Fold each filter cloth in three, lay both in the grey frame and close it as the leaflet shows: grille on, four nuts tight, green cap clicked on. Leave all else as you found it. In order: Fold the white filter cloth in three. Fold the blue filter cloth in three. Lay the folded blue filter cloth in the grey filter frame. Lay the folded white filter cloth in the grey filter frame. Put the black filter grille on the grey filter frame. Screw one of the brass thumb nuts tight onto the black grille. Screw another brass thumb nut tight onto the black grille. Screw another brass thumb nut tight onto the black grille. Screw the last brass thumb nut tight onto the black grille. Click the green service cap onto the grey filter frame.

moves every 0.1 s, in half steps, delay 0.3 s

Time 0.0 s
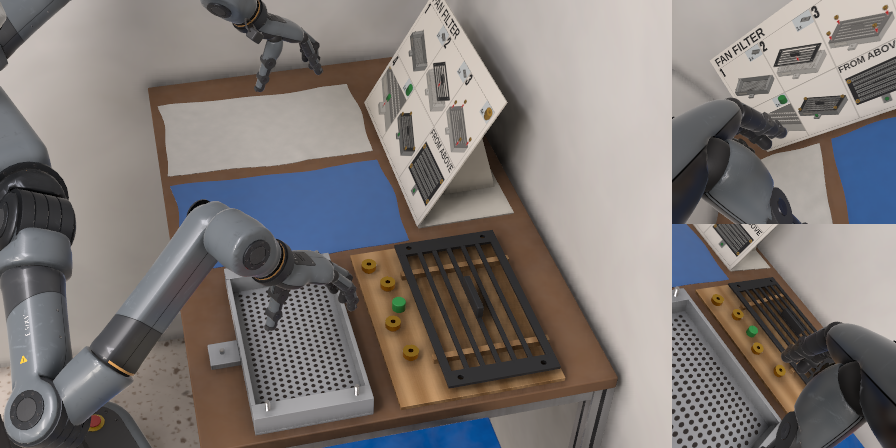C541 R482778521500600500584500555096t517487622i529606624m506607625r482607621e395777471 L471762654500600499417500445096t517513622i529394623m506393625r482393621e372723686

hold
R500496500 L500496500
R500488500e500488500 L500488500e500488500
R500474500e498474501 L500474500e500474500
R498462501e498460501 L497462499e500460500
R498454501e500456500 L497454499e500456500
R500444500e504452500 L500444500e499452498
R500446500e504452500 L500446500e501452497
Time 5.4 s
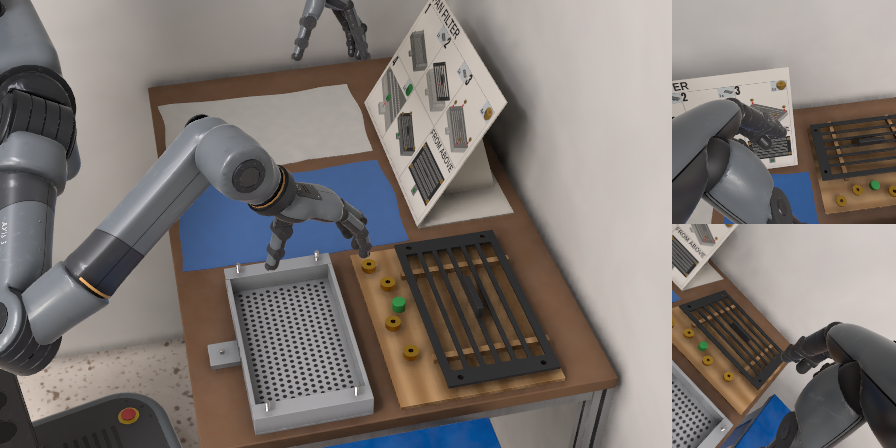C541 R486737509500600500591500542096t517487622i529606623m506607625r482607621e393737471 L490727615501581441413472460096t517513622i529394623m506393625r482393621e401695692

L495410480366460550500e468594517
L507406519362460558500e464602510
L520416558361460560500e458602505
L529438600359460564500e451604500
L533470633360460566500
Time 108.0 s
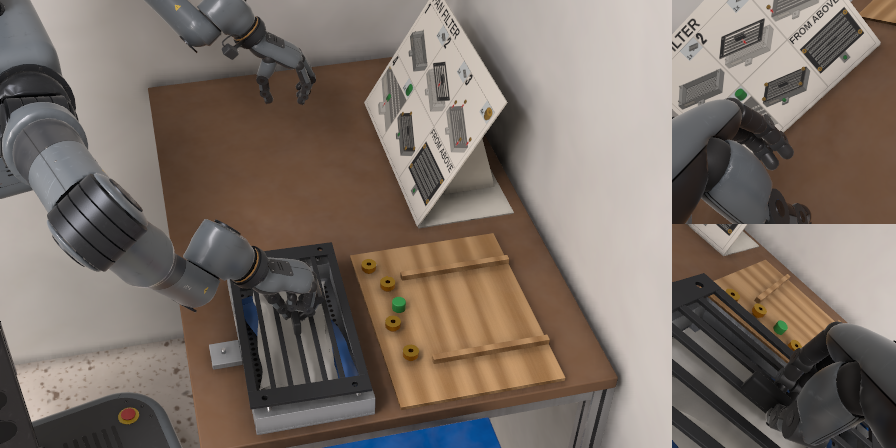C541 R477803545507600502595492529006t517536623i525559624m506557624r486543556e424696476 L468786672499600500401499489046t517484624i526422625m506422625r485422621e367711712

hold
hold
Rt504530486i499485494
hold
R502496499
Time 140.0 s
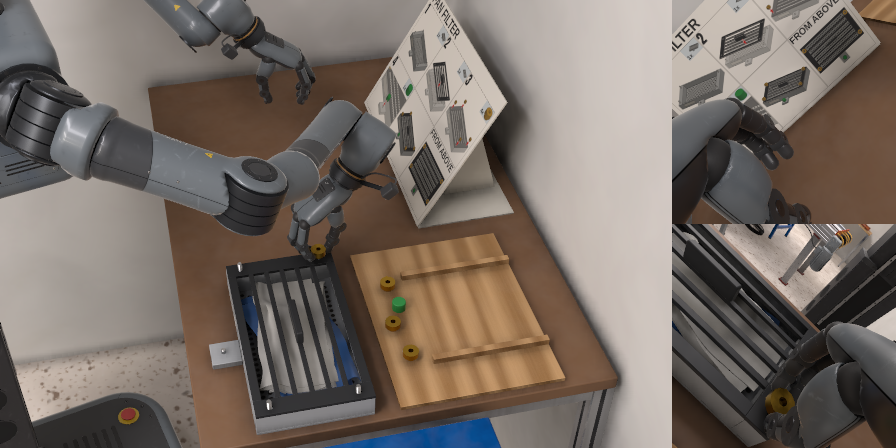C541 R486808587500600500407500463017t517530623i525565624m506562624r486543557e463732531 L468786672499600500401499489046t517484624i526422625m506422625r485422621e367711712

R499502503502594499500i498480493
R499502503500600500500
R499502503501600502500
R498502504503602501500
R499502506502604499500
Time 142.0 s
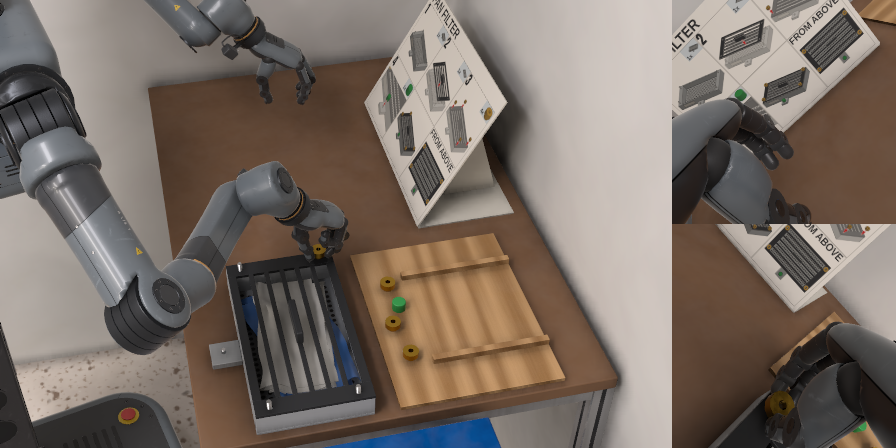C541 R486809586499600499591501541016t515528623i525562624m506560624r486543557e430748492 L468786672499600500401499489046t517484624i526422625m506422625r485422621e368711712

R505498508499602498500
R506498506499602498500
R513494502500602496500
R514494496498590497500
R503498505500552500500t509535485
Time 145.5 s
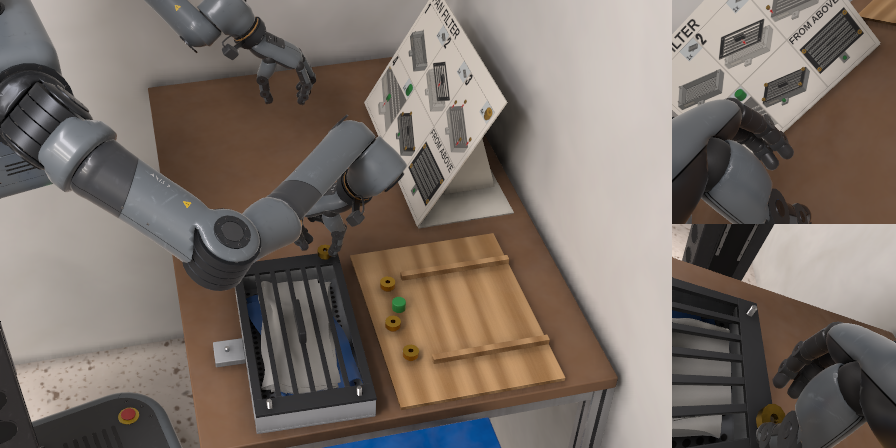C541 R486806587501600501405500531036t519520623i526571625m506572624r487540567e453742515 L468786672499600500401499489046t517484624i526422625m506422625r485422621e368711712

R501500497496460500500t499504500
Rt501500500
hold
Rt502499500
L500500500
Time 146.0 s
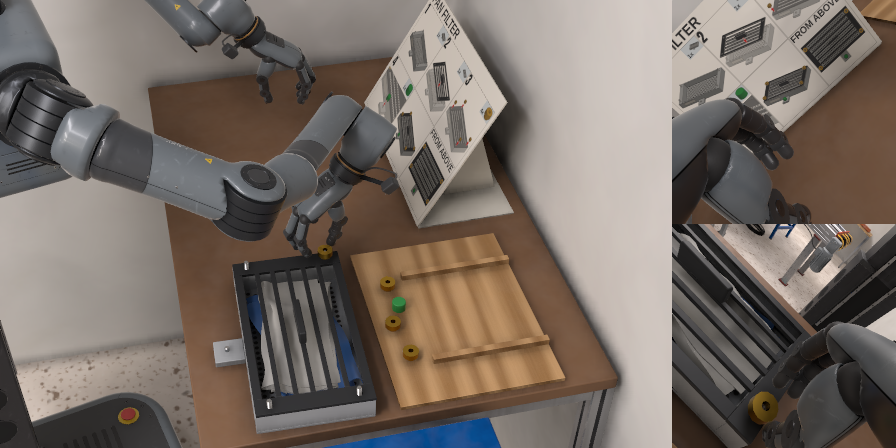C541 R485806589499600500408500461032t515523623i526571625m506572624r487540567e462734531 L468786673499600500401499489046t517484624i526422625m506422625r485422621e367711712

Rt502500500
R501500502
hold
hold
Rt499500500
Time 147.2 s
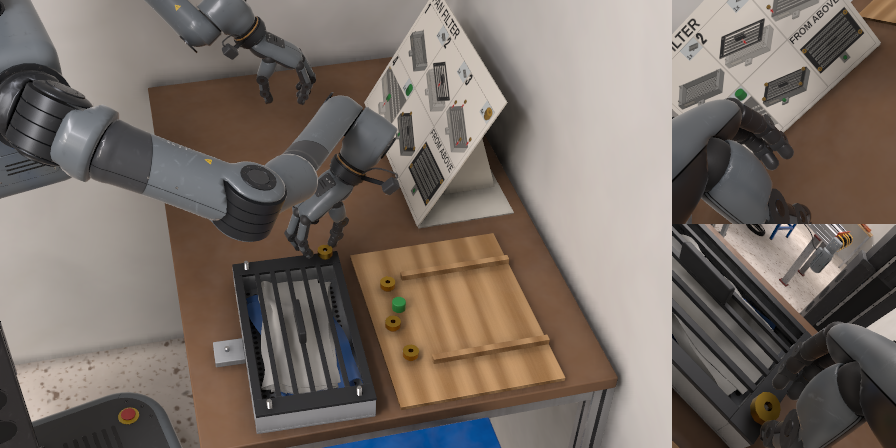C541 R486807588500600500408500462029t517524624i526569625m506569624r487540567e462734531 L468786672499600500401499489046t517484624i526422625m506422625r485422621e368711712

R500500500500516500500i500500499m500495500
R501500502500532500500i500501500m500495500
R501500502500552500500i500501500m500495500
R500500500500576500500t500502500m500499500
R499500498500594500500t501515497i499493498m500495497r500500498
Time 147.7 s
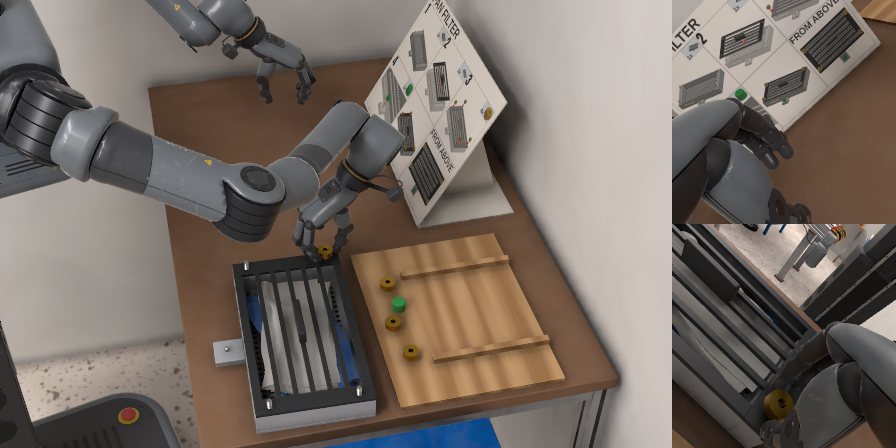C541 R488808587499600500405499467024t517523624i525564625m506562625r487540567e462735531 L468786672499600500401499489046t517484624i526422625m506422625r485422621e368711712

R499500498500604500500t503528492i499487496m500490494r500500497
R499498498500604500500t504533487i499484494m500486492r500500497
R497498499500604500500r500500497
R494498499500604500500t506532487i499484494m500485493r500500497
R493498500500606500500r500500497
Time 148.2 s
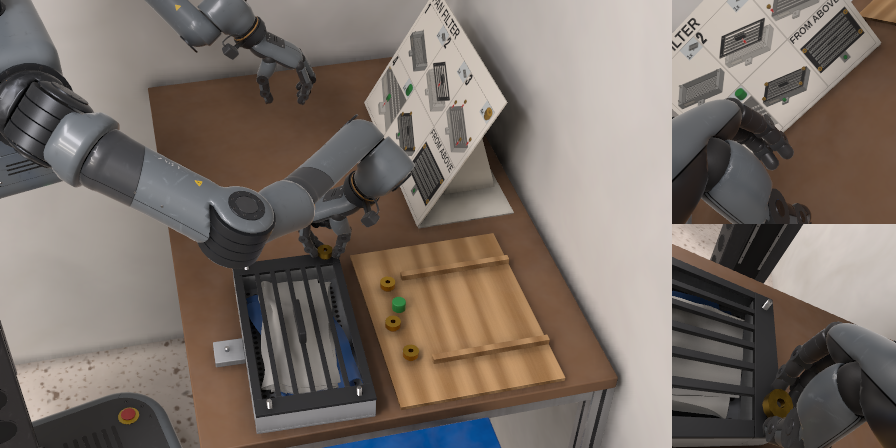C541 R488809587500600499408500539017t516528623i525563624m506558624r487540565e457737518 L468786673499600500401499489046t517484624i526422625m506422625r485422621e367711712

R494498501500606500500i499483494r500500497
R494498501500604500500t508532487r500500497
R490498504500604500500
R490498506501602502500m500488494r500501498
R492496510503604501500
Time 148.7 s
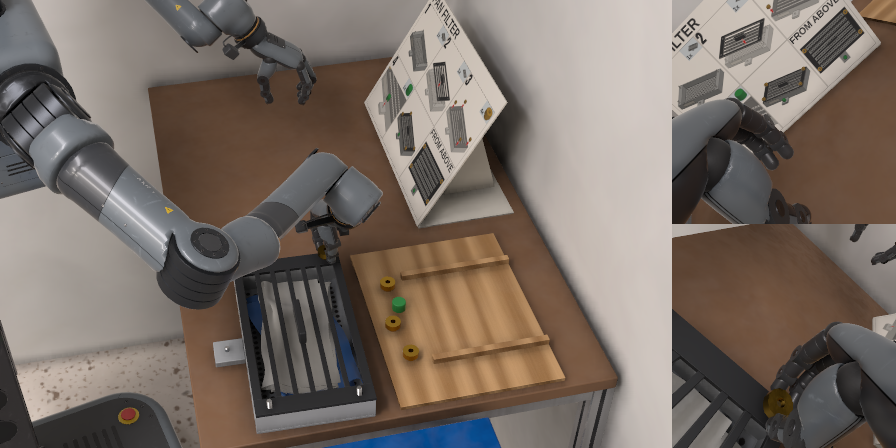C541 R490809587500600498481502598014t514529623i525563624m506556623r487541560e446733497 L469786672499600500401499489046t517484624i526422625m506422625r485422621e368711712

R496496509502606499500
R497496511501606497500r500501499
R500496512499606498500 L497500507
R502494511500606500500
R504494510499606498500
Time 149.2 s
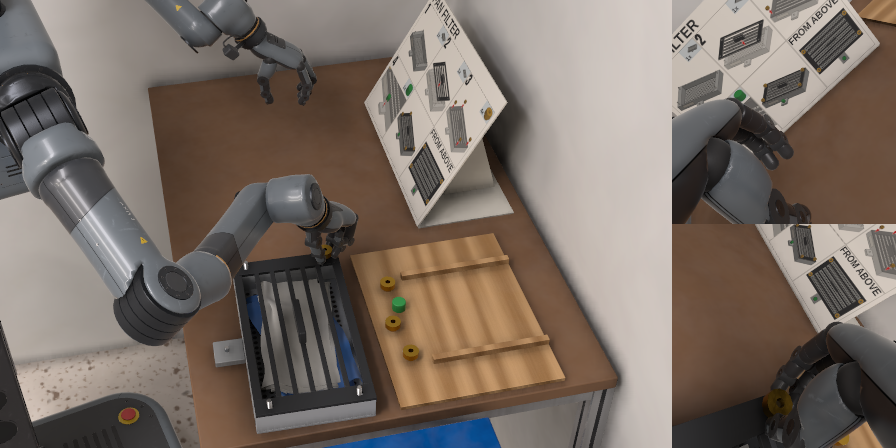C541 R490809586497600499570503571014t515529623i525562624m506555623r487541558e432744490 L469786672499600500401499489046t517484624i526422625m506422625r485422621e368711712

R506494510499604498500t509533486
R505494508499604498500
R503494505499606498500
R505496504499606498500
R507494503499596498500 L503502501
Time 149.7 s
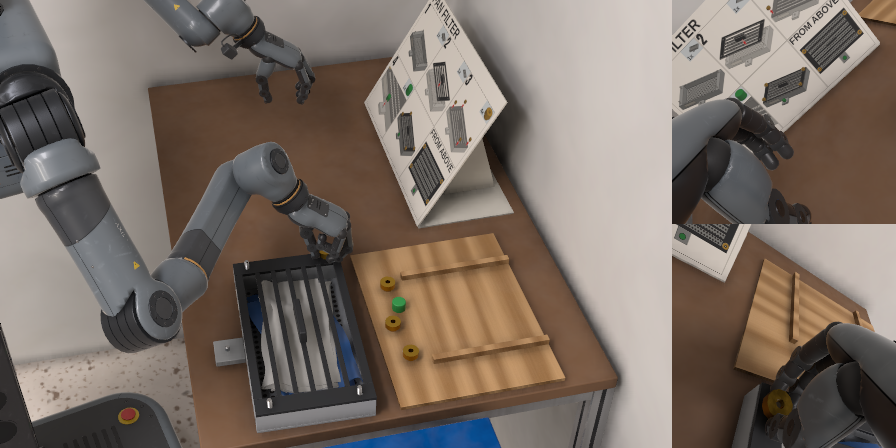C541 R489809585497600501598503481014t514528623i525562624m506555623r486542557e424768509 L468785672499600500401499489046t517484624i526422625m506422625r485422621e367710712

R504494502500558500500m500490495
R503496501498520501500
L500500496
R502494499 L500500496
hold
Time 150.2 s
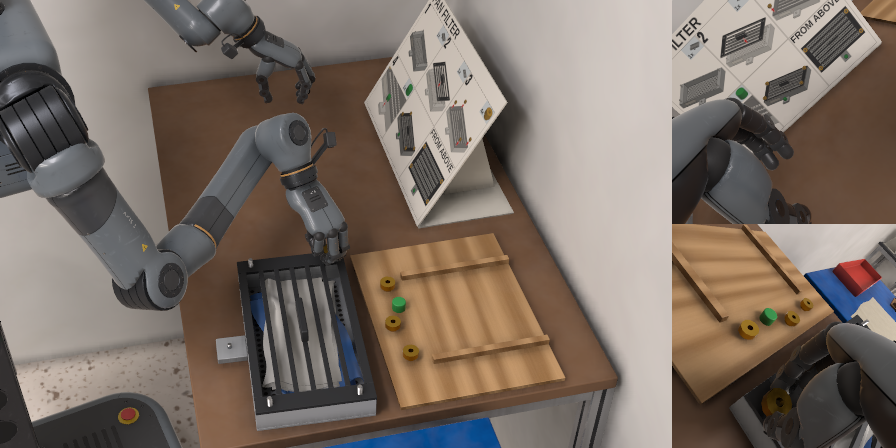C541 R489809586499600503552503415014t517529623i525563624m506554623r486542557e421776536 L468786673499600500401499489046t517484624i526422625m506422625r485422621e367711712

hold
R502492499501494497500t504524492i499487496m500494497e477508516
R502490499501484497500t501507498i500496499m500498499
R500486500499464498500t500499500i500501500m500501500 L500498500
R501482502499440498500t499499500m500501500
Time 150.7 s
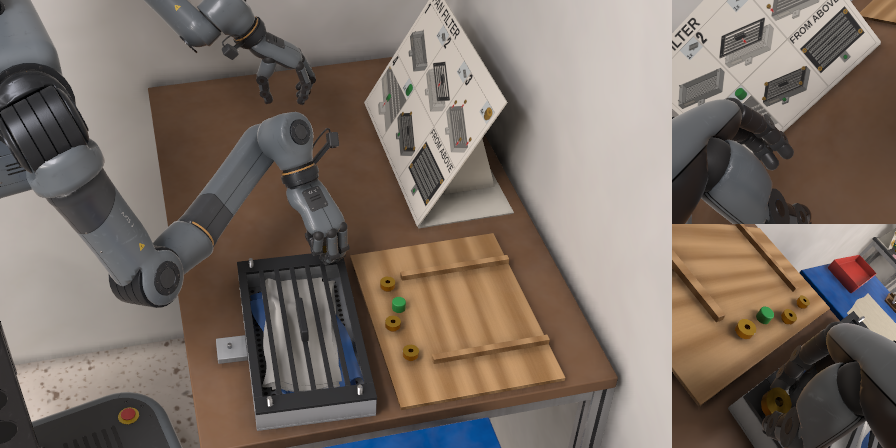C541 R489809586499600502551502414013t517529623i525563624m506553623r486542557e420777538 L468786673499600500401499489046t517484624i526422625m506422625r485422621e368711712

R499482503502414499500t500499500i500501500m500502500e499488407 L497498499
R498486504502396499500t500498499i500502499m500502499e498476383
R496492505501388497500t500495500i501505500m500509500r500499502e497462377
R495498503501386497500t499494500i501509499m500516500r500499505e501448380
R495500503502386499500t499497501i501506500m500516501r500499505
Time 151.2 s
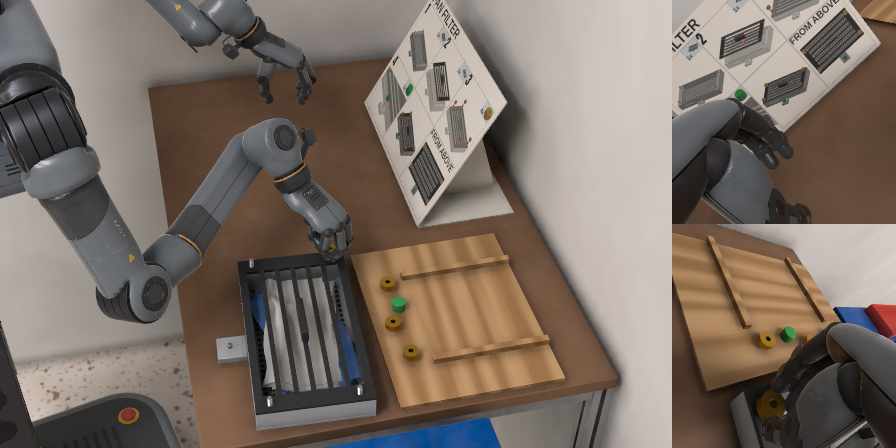C541 R489807586499600502583501444018t518526623i525566625m506556624r486542557e416777527 L468786672499600500401499489046t517484624i526422625m506422625r485422621e368711712

R496500505502386499500i500501500m500512500r500499506 L499500503
R497502502502386499500m500502501r500499505
R499502498502388499500m500498501 L502500499
R501500497502396499500r500500502
R502500496502404499500m500498500
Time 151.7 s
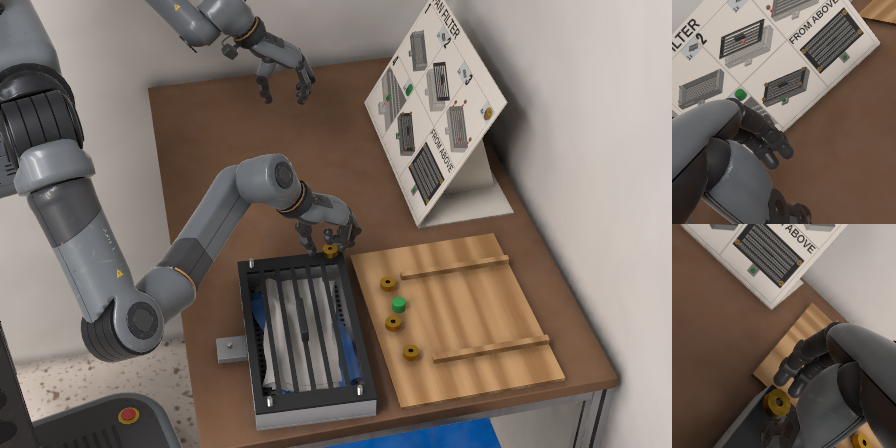C541 R489806587500600500589500545036t517521624i526574624m506574624r487541562e419762498 L468786673499600500401499489046t517484624i526422625m506422625r485422621e367711712

R502500496500408500500
R502500499501408502500e555474532
R500498500501404502500
R498498501498396501500
R501498502498388501500
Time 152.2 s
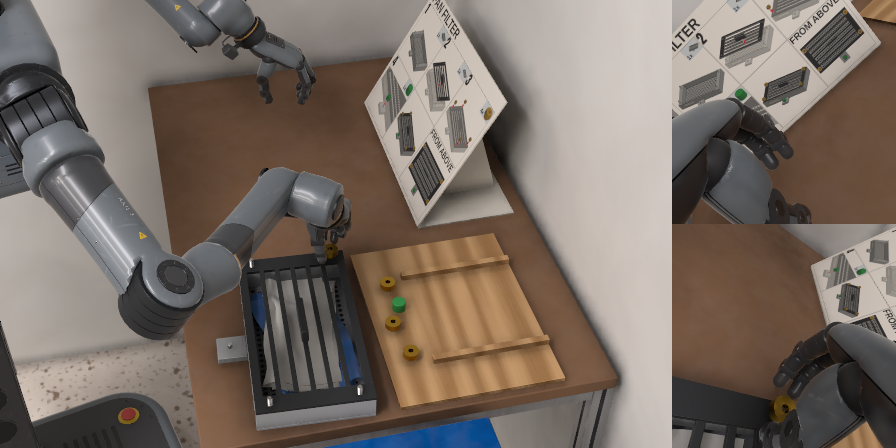C541 R489806586501600500513500599034t517522624i526572625m506572625r487540566e437738491 L468786672499600500401499489046t517484624i526422625m506422625r485422621e367711712

R501500502498386501500
R499500503498386501500
R497500502496384500500
R498500501496386500500
R497502502496386500500e536476581
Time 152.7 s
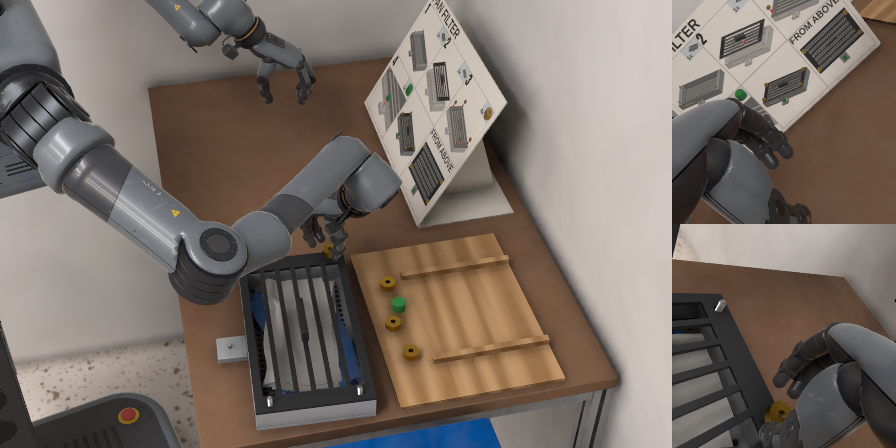C541 R489806586502600502425500567034t517522624i526572625m506572625r487540566e451740508 L468786672499600500401499489046t517484624i526422625m506422625r485422621e368711712

R497504502496398500500t499502499e537454564
R498504501496442500500
R497502499t499504499
hold
Rt499505500 L499498498
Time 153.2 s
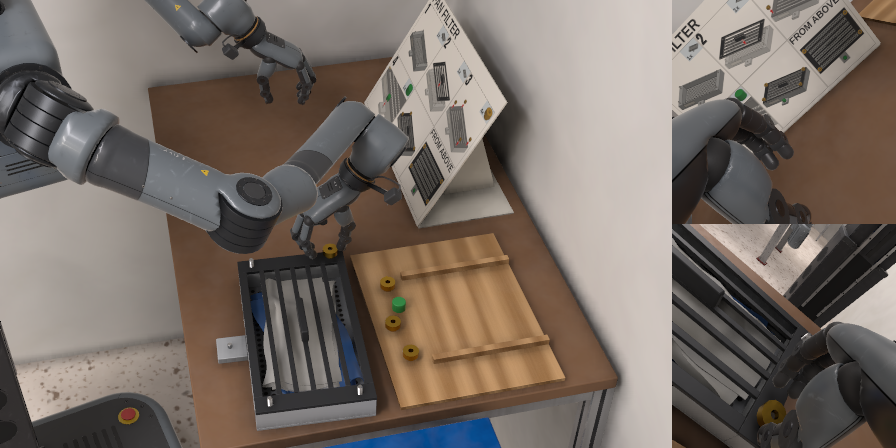C541 R489806587501600502404501470036t518519624i526572625m506572625r487540566e461735529 L468786672499600500401499489046t517484624i526422625m506422625r485422621e368711712

R500500500t500502500i500497500m500496500
R505506504t500501500i500496500m500495500
R509512504497498499500i500496500m500495500
R509510504i500496500m500495500
R507504503500502500500i500496500m500495500
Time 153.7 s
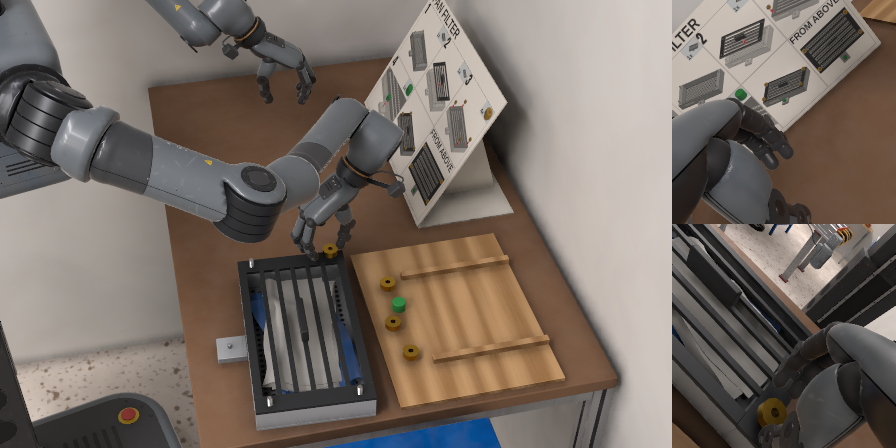C541 R489807587501600501407501463035t516520624i526571625m506571625r487540566e462734531 L468786672499600500401499489046t517484624i526422625m506422625r485422621e367711712

R503502501500508500500i500495500m500495500
R501500497500518500500i500501500m500495500
R499500498500534500500i500501500m500495500
R500500500500554500500t501507499i500496499m500498499
R501500502500578500500t501518496i499490497m500494496r500500498
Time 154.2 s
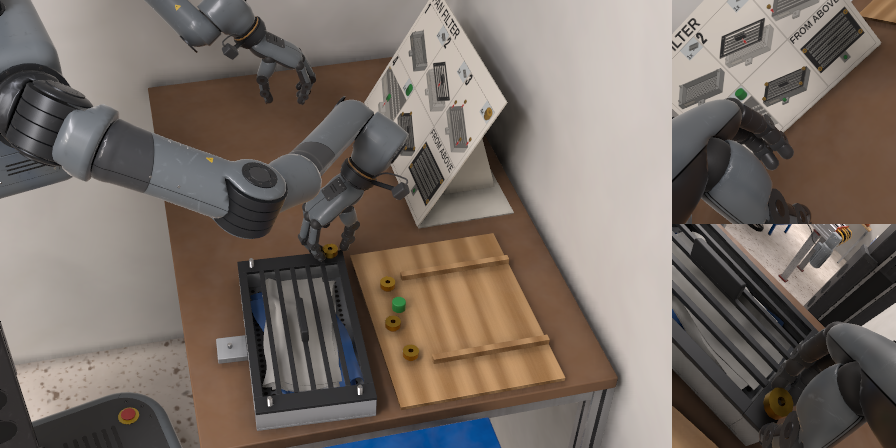C541 R490809588500600500406500465028t517520624i525566625m506563625r487540566e462735533 L468786673499600500401499489046t517484624i526422625m506422625r485422621e367711712

R502500499500596500500t503529491i499485495m500489493r500500497
R501498497502604499500t503530489i499484494m500487493
R499498498502606499500r500500497
R497498499501606502500t505530489i499482494m500486494r500500497
R496498500501604502500
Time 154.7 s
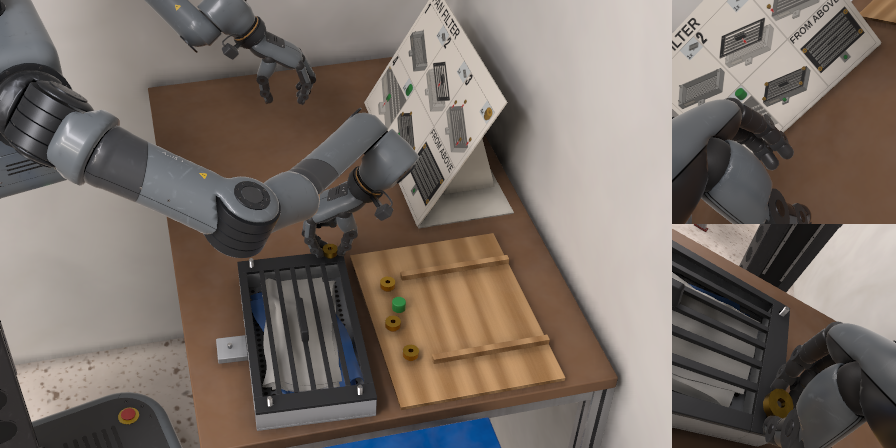C541 R491809588501600500403501522017t516528622i525563624m506558623r487540565e459737523 L468786673499600500401499489046t517484624i526422625m506422625r485422621e367711712

R494498499500604500500t506530488r500500497
R494498499502606499500
R496500500502604499500
R492498503503604501500t507531488r500501498
R492498505503602501500
